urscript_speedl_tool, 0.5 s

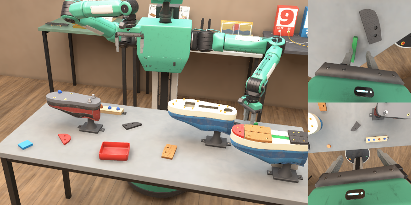R -112 513 1588, 0 100 0, -99 0 13, 110. L 520 872 1525, 0 100 1, -42 -1 91, 42. Base. Camera 907, 1 45 89, 100 -2 0

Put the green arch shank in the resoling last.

speedl(in_tool([0.000, 0.000, 0.000, 0.00, 0.00, 0.00]), a=5) # right
rq_move(0) # right
speedl(in_tool([0.000, -0.019, -0.009, 0.00, 0.00, 0.00]), a=5) # left
rq_move(158) # left
set_base([0.000, 0.000, 0.000])
